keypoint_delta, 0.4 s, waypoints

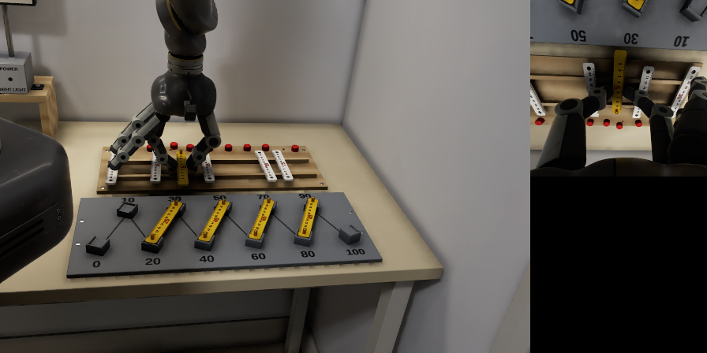R -110 487 871, -2 100 0, -98 -2 -19, 14, tips 0 -21 176, 30 119 162, 0 16 178, -30 119 162. Camera 520, 5 50 86, 100 -10 0

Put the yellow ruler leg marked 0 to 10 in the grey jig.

R476464442485500495512501504t500505499i500496503m500494498r500495503
